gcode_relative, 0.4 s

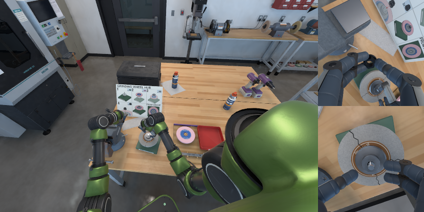R 528 -186 1049, -1 0 -100, -83 -56 1, 40, tips 0 -29 129, 12 28 131, -12 28 131. L 641 -52 1166, 38 -19 -91, 27 -91 30, 10, tips 0 14 144, 12 -12 146, -12 -13 147. Base. Camera 104 -39 1836, 59 -33 -74, -49 -87 0

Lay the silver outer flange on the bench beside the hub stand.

T1 G91 G1 X-0.7 Y0.3 Z-26.5 A-0.2 B-0.4 C0.0 S40.4
T2 G91 G1 X0.2 Y0.0 Z-0.5 A0.0 B0.0 C0.0 S0.0
